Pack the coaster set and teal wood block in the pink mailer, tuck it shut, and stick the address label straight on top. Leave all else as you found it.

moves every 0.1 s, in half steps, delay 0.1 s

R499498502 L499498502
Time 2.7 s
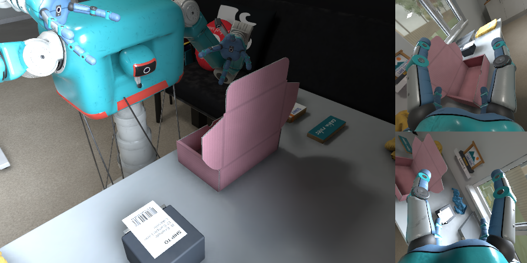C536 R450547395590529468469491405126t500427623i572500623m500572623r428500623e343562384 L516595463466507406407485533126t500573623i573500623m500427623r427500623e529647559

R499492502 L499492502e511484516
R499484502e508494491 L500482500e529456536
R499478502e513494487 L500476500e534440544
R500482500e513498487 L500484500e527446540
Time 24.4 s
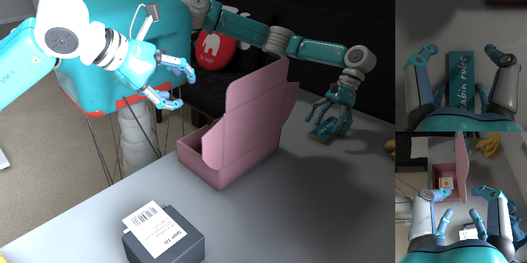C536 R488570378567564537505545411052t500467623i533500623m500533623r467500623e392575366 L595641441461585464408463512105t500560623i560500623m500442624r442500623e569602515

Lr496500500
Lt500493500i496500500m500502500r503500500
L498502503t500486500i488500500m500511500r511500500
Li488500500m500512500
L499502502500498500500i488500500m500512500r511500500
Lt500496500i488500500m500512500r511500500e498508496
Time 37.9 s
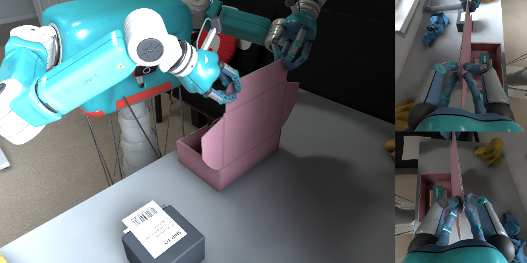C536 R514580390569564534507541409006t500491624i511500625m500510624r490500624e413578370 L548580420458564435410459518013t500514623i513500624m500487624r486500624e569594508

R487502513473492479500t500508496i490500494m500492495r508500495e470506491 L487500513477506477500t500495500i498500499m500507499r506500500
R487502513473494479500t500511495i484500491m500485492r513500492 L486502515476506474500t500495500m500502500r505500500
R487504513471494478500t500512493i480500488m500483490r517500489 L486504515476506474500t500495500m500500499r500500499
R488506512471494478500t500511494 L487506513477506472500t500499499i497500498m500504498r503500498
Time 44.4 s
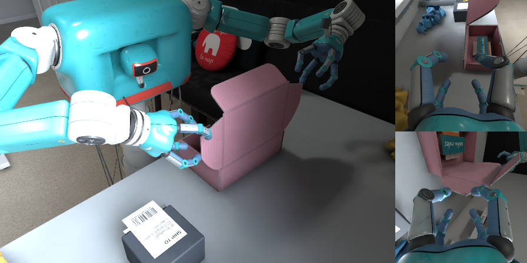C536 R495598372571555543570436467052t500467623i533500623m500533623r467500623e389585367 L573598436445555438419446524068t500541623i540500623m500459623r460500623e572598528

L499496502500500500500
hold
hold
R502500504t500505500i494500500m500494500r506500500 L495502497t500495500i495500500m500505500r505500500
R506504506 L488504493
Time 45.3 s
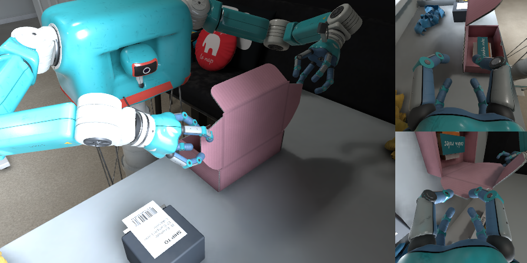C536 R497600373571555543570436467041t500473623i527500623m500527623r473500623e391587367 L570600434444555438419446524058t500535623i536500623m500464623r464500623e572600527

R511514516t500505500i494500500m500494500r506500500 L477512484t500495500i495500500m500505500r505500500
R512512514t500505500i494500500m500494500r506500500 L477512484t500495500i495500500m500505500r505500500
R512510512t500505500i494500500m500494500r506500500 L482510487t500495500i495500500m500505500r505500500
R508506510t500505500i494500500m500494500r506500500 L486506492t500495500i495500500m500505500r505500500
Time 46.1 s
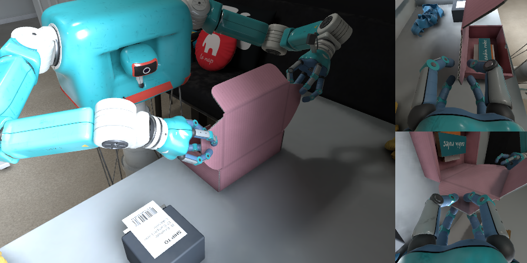C536 R502605377571555543569436467016t500485623i514500624m500514624r486500624e394589368 L563605429446555437419447524034t500523623i524500623m500475623r475500623e570603526

Rt500505500i493500499m500494499r506500499 Lt500495500i495500500m500506500r505500500
Rt500504500i499500499m500495500r506500500 Lt500495500i495500500m500506500r505500500
R498496503500506500500t500502499i495500497m500496498r504500498 L498496503500494500500t500495500i495500500m500506500r505500500
R496498507500512500500t500506496i488500493m500490494r511500493 L495496504500488500500t500495500i495500500m500506500r505500500
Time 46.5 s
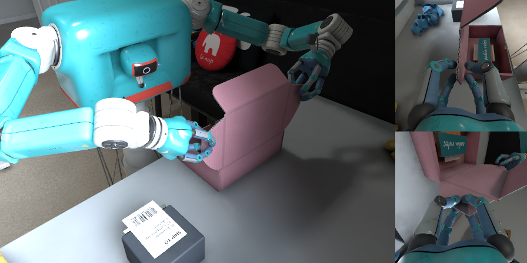C536 R501605377571555543569436467007t500489624i510500624m500509624r491500624e394589367 L563605429445555437419447524022t500517623i519500623m500481624r481500623e570603525

R493498512502520501500t500510494i482500490m500485490r516500489 L492496509502480501500t500495500i495500500m500506500r505500500
R492498514502528501500t500509494i484500491m500487491r514500490e470476496 L488496512502472501500t500495500i495500500m500506500r505500500
R491496515502532501500t500506497i487500493m500490494r512500493 L486498512501468503500t500495500i495500500m500501499r505500500
R490496517502534501500t500505497m500489494 L484498511501466503500t500495500i494500500r505500500e496508542
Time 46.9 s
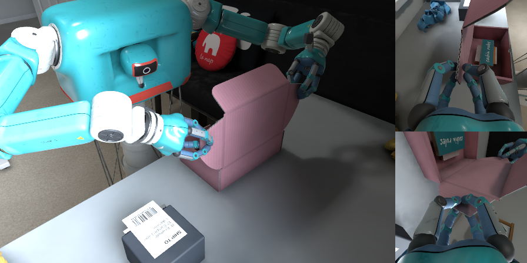C536 R501605379576556533565437457003t500491622i509500623m500508623r492500623e389586367 L562605430454556431416446512011t500511623i514500623m500486624r486500623e571604532

R491496518503536502500t500506496i486500492m500487492r514500491 L482498510502464504500t500495500i494500500m500500499r506500500
R493496519504536500500t500507496i484500491m500485491r516500490 L480498509502464504500t500500499i499500499r506500499
R495496520504536500500i483500490m500485490 L480498509502466504500r506500500
R497496521504536500500t500507496 L480500506501466503500t500500499i497500498r505500499
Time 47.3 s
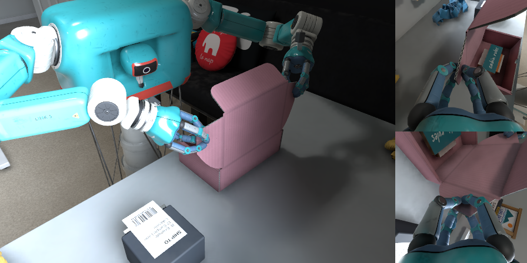C536 R499605383582556512550438439002t500492621i509500623m500508622r492500623e384579367 L559605432474556421418444487010t500508623i511500624m500485624r492500624e570603541

R499496521503536499500 L479498504500466504500t500494498i490500496m500509496r507500496
R501496522503536499500 L477498503500466504500t500489495i484500492m500515492r513500491
R502496520504536498500m500486491r517500490 L478498501500464504500t500487494i481500490m500520489r516500489
R504496521504536498500 L479500499500464504500t500487493
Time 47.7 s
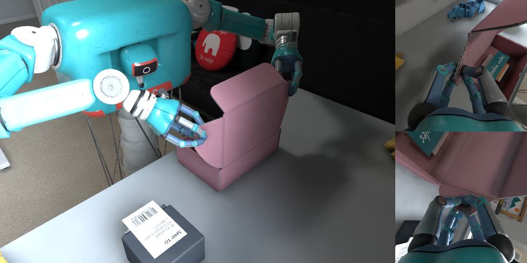C536 R499605386583556494536440429002t500492622i509500623m500507622r492500623e386581367 L556605433491555417424442470009t500507623i510500624m500485624r494500623e570603544

R505496522504536498500 L479500497500464504500m500517490
R508496521504536498500e555514505 L479500497500464504500m500516491
R509496520504536498500 L480500495500464504500
R509496520503536499500 L481500493500464504500
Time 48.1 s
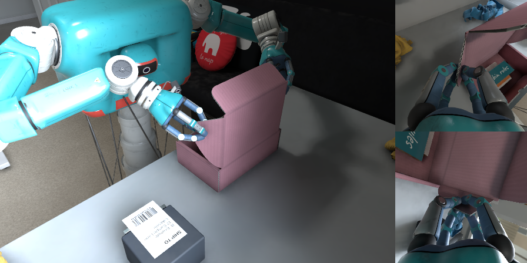C536 R500605389579555472512442420002t500492622i508500623m500508622r492500623e398586367 L552605433513554417438440450005t500506623i509500623m500488623r494500623e569607537

R509496520503536499500 L480500490501466503500
R509496520504534498500 L480502490501466503500
R512496519504534498500 L480502490500464504500i483501490m500514493
R513498517501536498500 L481502489500464504500i483501490m500513493
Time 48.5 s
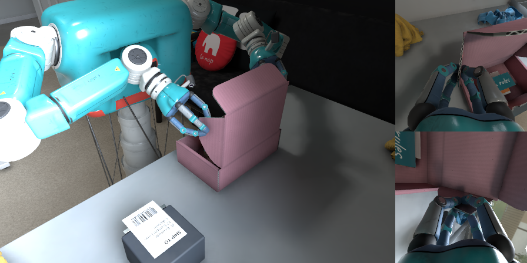C536 R501605392571555456493444418003t500492622i508500623m500508622r492500623e408588370 L549605432530554422451438438004t500507623i509500623m500489622r494500623e568609527

R516498516501536498500e573500530 L482502487500464504500i483502490e489498426
R516496516502534497500 L483502485501464503500i483502490e492482428
R514496515502534497500 L485502486501466503500i483502490e493472435
R513496513502530497500i484501490r517501489 L488502486499470502500i483502491m500512494r516501490e491472441
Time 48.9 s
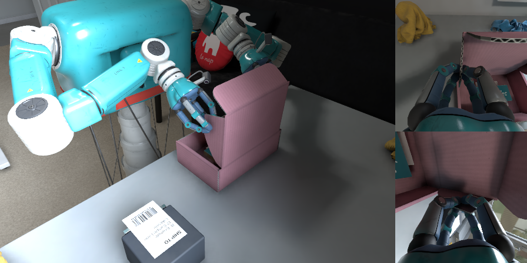C536 R504605394559554440471445422003t500491622i509500623m500508622r492500623e423589375 L546604430548554431471436429004t500507623i509500623m500489622r494500623e566608512

R512496512501522498500 L490502489499478502500i483502491r516501490e494476456
R507498509500514500500 L492502493502486501500i483502491r516501489e496482472
R503496507500508500500 L496502495502492501500i483503490r516501489e499484486
R501496505 Li484503490r516502489e503486495
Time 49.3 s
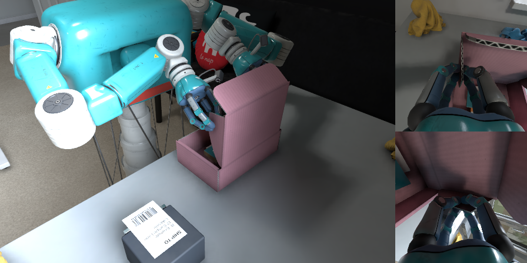C536 R506605396548554431456447427003t500491622i509500623m500508622r492500623e432589380 L544604428559554439484434426004t500507623i509500623m500489622r494500623e564603503

Li484503490m499511494r516502489
Ri484501490r517501489 Li484503490m499511494r517502488
Rt500507496i484501490r517501489 Lt500487492i484504490m499511494r517502488
Ri484501490m499486492r517501489 Li484504490m499511494r517502488
Rt500505497i488501493m499489494r513501492 Lt500490495i487503494m499508496r513502492
R499498502502494501500t500502499i496500498m500496498r505500498 L500500500502506501500t500497498i496501498m500503498r505501497e505492508
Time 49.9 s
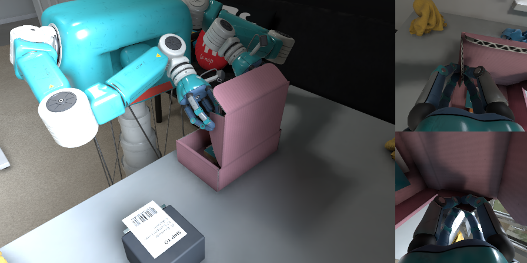C536 R506605396547554430455447428003t500491622i509500623m500507622r492500623e432589381 L544605428560554440486434426004t500507623i509500623m500489622r494500623e565601503

R497498501503488499500t500499500i501500500m500501500r499500500 L502500501502512501500t500501500i501500500m500499500r499500500e513484522
R495496497504478500500t500498500i502500500m500502500r498500500 L506500506502520504500t500502500i502500500m500498500r498500500e522476541
R492496493506470501500t500497500i503500500m500503500r497500500 L508500510503528507500t500503500i503500500m500497500r497500500e525480559
R489498491506466501500t500496500i504500500m500504500r496500500 L510500511503532507500t500504499i504500499m500495500r496500499
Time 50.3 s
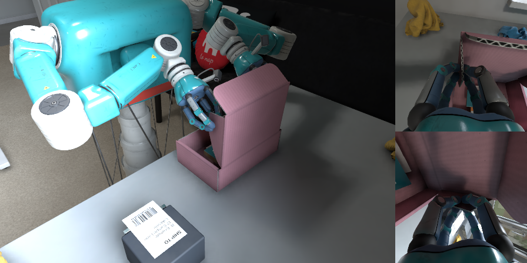C536 R505605395553555436461448424006t500489622i510500624m500509623r490500623e429589378 L545605428554555436481434427007t500509624i511500624m500488622r492500623e568598507

R489498491506464501500t500486500i514500499m500514500r485500500 L510496511501534505500t500514499i512500499m500486500r486500499
R487498490507464500500t500479501i521500500m500526500r474500499 L510492515499536506500t500520500i522500499m500475500r479500500
R485494491507462500500t500480501i521500500m500531498r469500497 L508490521498540508500t500519500i526500499m500468499r477500501e509498590
R479490492508458498500m500520499r473500496 L508486526497544510500t500515500i516500500m500471498
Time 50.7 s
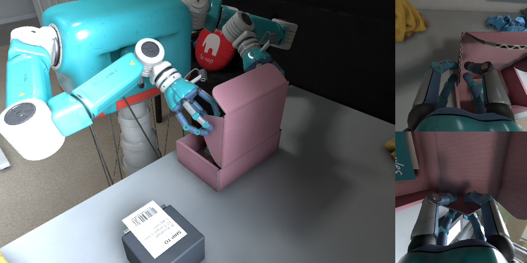C536 R503605394568557454483452414029t500477623i520500623m500520623r479500623e415590372 L546605431534558426466434433030t500521623i520500623m500477622r482500622e572596523

R475486492511454497500t500495500m500507500r483500497 L506482529496546511500i507500500m500487499
R470484491512450496500m500498501r500500501e395488481 L505480531494548513500t500504500m500502501
R467482492513450494500r508500503e398480487 L504480533494548513500i499500501m500510502
R467480492515450495500m500497501 L506480532494548513500m500511502
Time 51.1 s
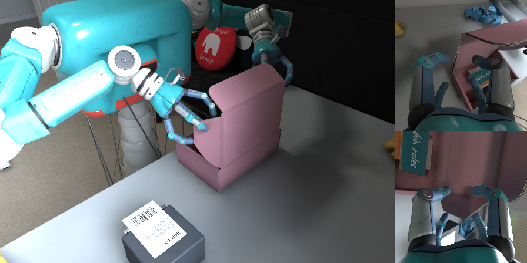C536 R498602393581558487515459410059t500465623i535500623m500537622r456500621e390588367 L547602437499557418451428451067t500535623i536500623m500455622r466500623e573590548

R467480492515452495500r507500502 L509482531496544514500
R469484481520458498500 L518486527502536520500m500505500
R473490472525468506500r502500500 L529492525511526525500
R476498458532482517500 L543500519521516531500
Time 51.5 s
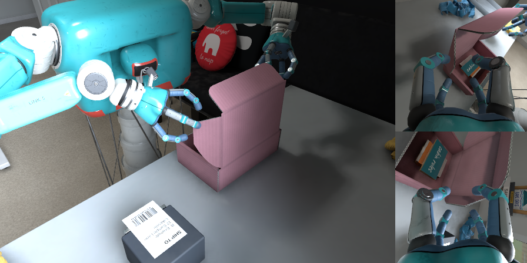C536 R492599391582555517540467415057t500465623i535500623m500535623r464500623e379584367 L550599443472555421448423464058t500535623i535500623m500464624r465500623e571588554

R483504450537492524500 L549506511528508535500
R503510448540496531500 L550510490531502537500
R525514450540498534500 L546514467532500536500
R551520454539500533500 L540520445533500534500
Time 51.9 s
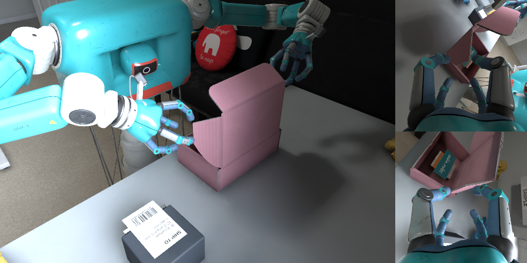C536 R489600381570560539550497414057t500465623i535500623m500535623r465500623e381586367 L559600444453559435465419453057t500535623i535500623m500465623r465500623e573590547

R563522461535502528500 L532522435530500532500
R553516474524502522500 L520516447522500522500
R533508485515500514500 L512508468513498513500
R514502492508500507500 L507500485508498507500
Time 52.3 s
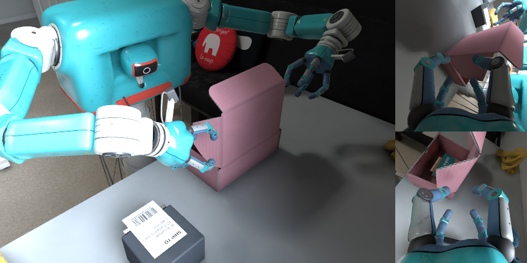C536 R500605373558560555548529417056t500465623i535500623m500535623r465500623e402587368 L566605432439560448481425436057t500535623i535500623m500465623r465500623e573591526

R508500495502502504500 L503500495
L501498498502500501500
R499498502500500500500
hold
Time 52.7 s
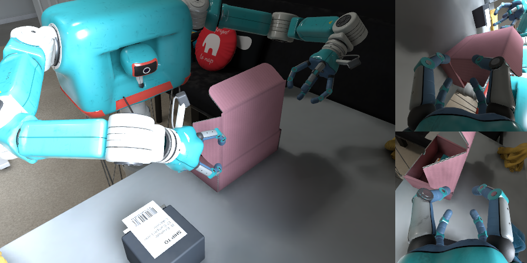C536 R502605371556560557547534418056t500465623i535500623m500535623r465500623e407586369 L567606430438560450484427433057t500535623i535500623m500465623r465500623e573591522

hold
R502496508500502500500 L492498498
R504498516 L484498495
R508498526500502500500 L473498491500502500500
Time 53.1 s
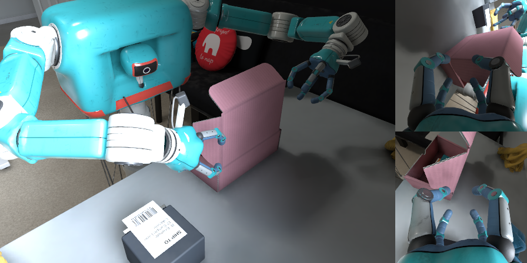C536 R502605372556560557547534418056t500465623i535500623m500535623r465500623e407586369 L567605430438560450485427433057t500535623i535500623m500465623r465500623e573591522

R513498533501502498500 L466498487
R515498537 L463498485498500499500
R512498538498500499500 L461498488497500498500
R507496539495500497500 L458498496496500495500r499500500
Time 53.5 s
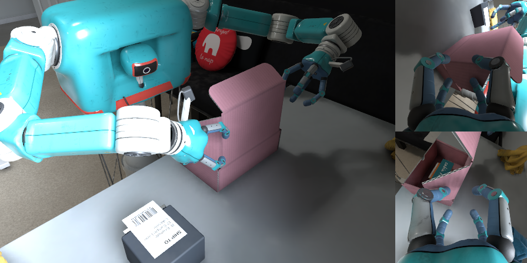C536 R505606378557560557546534418056t500465623i535500623m500535623r465500623e407588369 L560606427437560450484427433057t500535623i535500623m500465623r466500623e573592521

R501498540491502492500t500499500 L460500501493500491500
R492504540486502489500t500498500e469500493 L461504511489498487500
R483508539480502486500 L463508519485498482500r497500501
R476514539475502483500t500496501 L465514528481498477500r496500501
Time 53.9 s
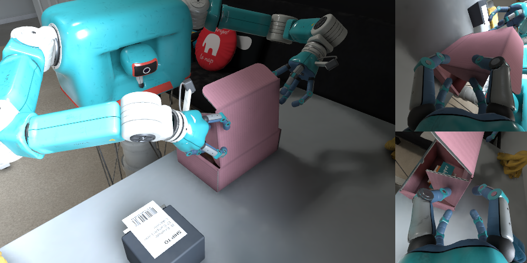C536 R506606386560561552547526416055t500467622i535500623m500535623r465500623e403588369 L552606427441561447480425437057t500535623i535500623m500465623r467500622e573593525

R471518536472502481500 L467518532479498473500
R470524534472502481500 L469524533477496472500r495500501
R471528532472502481500 L470528531477496472500
R474532528470504480500t500498501i499500500 L475534527477496472500
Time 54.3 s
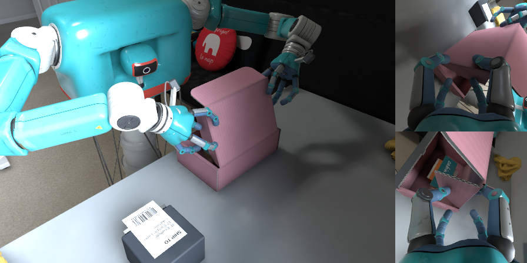C536 R501610393569561539547503412057t500465623i536500623m500535623r465500623e392589367 L546611433453561436467421448058t500536623i535500623m500465623r466500623e573595538

R476534525471504478500i498500500 L478536524477496472500
R479536523473502479500 L482536522478496475500t500499500
R484534518475502483500t500499500 L485534517479496476500
R490526513482502487500i496500499e485520505 L488524512484498484500t500498500
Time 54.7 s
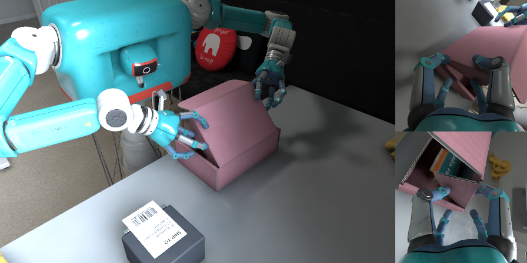C536 R496618398579557524543477413058t500464624i537500624m500535623r465500623e384592368 L542618439466557425452421461058t500536623i535500623m500465623r464500623e571597549

R495516509488502493500 L491514507492498490500t500498499
R497508505493502496500i495500499 L496506502496498495500r499500501
R498504503 L496502502498500496500r500500501
Ri494500499
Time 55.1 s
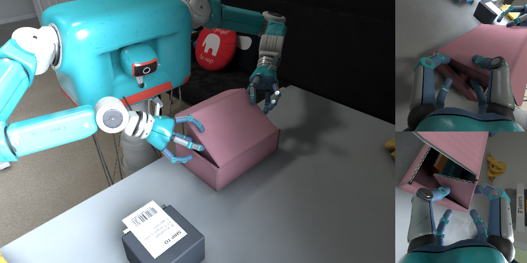C536 R494622400583553518540466415058t500464623i537500623m500535623r465500623e381595369 L540622440472553420446423467056t500534623i535500623m500465623r463500623e570599553

hold
Rt500500499 Lr501500500
Ri493500500 L500498500t500500501
Rt500495500i498500500m500505500r495500500 Lt500505501i504500500m500496500r497500500
R496494495t500492500i501500500m500507500r493500500 L500498500502500501500t500509500i507500500m500493500r492500499
R491488492t500491500i503500500 L502498501504502500500t500509500r491500499
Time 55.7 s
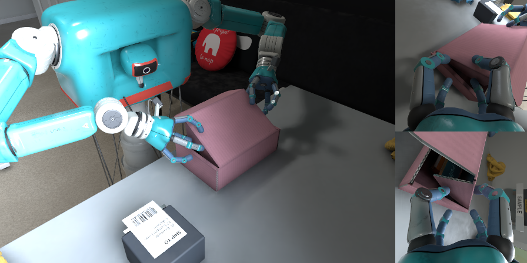C536 R494622400583553518540466415058t500464623i537500623m500536623r465500623e381596369 L540623440473553420445423468057t500535623i535500623m500465623r463500624e569599554

R484478488500502500500t500492500i503500500 L501498503508506498500t500505500r491500499
R477468488502502501500i503500500 L502498504513508498500t500501500
R466454498505506503500 L502500504514508499500
R458444512509510508500i502500500r499500500 L504500505514508499500t500498500
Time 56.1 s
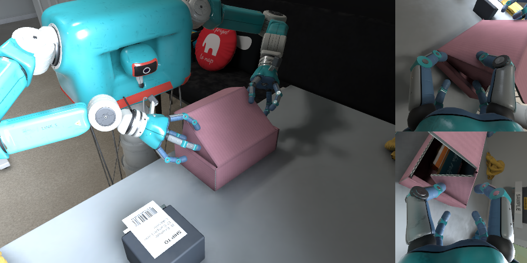C536 R491619398583553518540466415073t500455623i540500623m500541623r459500623e377592369 L540623441470558424443425465072t500544623i541500623m500459623r456500623e570597552

R450436528513514513500t500502500 L502500504512508500500t500498500i498500500m500502500r499500500
R446428540514518515500t500504500 L501500503507506500500t500493499i492500499m500508499r508500500
R453430547516518516500 Lt500488498i484500497m500515497r516500498
R467440550516516516500 L501498503501500498500t500483497i479500495m500520495r522500496
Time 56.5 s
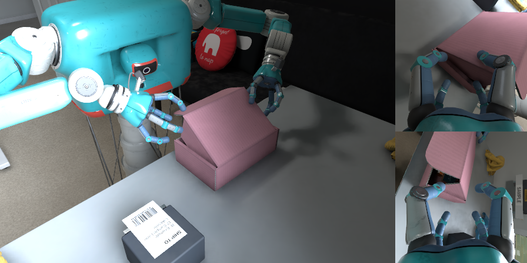C536 R481606403580558514533477408073t500455623i542500623m500542623r458500623e371583369 L541623441466564431441428462072t500546623i540500623m500460623r456500623e571596549

R500458554514516515500e557466490 Lt500489498i489500497m500511497r513500498
R532474559512514514500 Lt500502501i512500502m500488502r492500502
R560488564512512512500 Lt500508501i518500503m500482503r485500503
R572498567512512512500 Lt500508501m500484503
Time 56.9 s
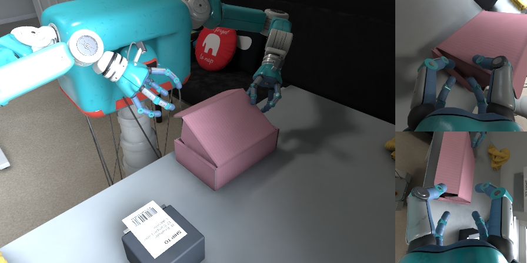C536 R480597414574566512524490403071t500458623i542500623m500542623r458500623e383575367 L541623441467565431441429462049t500537622i526500620m500474620r472500621e571595549

R576500567510512511500 Lt500506501
R576500567510512511500
R574500563510512511500e614490536
R568500557508510510500e597486540 Lr498500500
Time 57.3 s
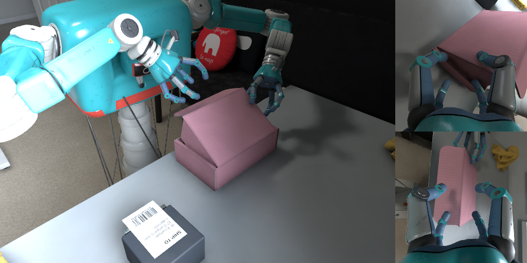C536 R496597428570571512516500401071t500458623i542500623m500542623r458500623e412576370 L542623441467565431441429462073t500545624i541500623m500458623r459500623e571595549

R550500544506508506500 Lt500499500
R529498529505504503500
R512498514503502502500 Lt500497499
R506498506 L497498501
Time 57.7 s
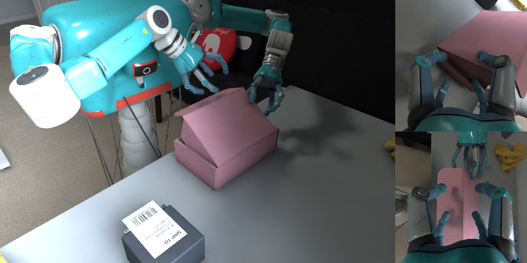C536 R507598437566574512510507401071t500458623i542500623m500542623r458500623e428574376 L542623441467565431441429462074t500545624i542500623m500458623r458500623e572595549

Lt500497499
Lt500497500
Lt500496500
R499496502
Lt500496500
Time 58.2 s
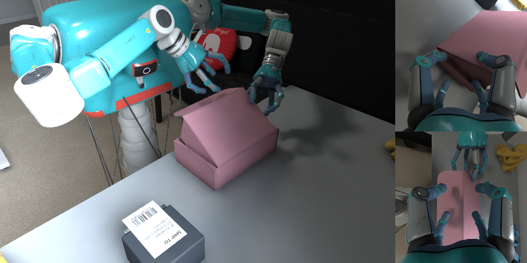C536 R508598438566574512510507401071t500458623i542500623m500542623r458500623e429574377 L541623441467565431441429462072t500544623i542500623m500458623r458500623e572595549

R499500502
R499506502 Lt500496500
R497516501 Lt500495500
R497524501 L499498502r500500501
R500528500 L502494504
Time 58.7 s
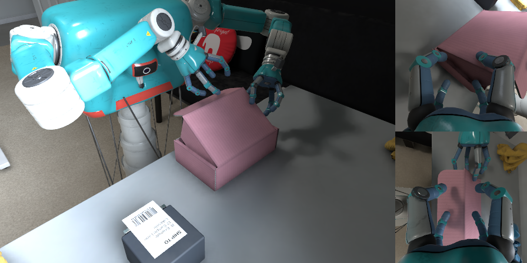C536 R508600438566574512510507401071t500458623i542500623m500542623r458500623e429575377 L541623441467565431441429462072t500543623i542500623m500458623r458500623e571595549

R500528500 L507488504t500495499
R500520500 L520478502499502497500
R500512500 L533468496500504493500t500499499r500500499
L548468478499512486500t500503500
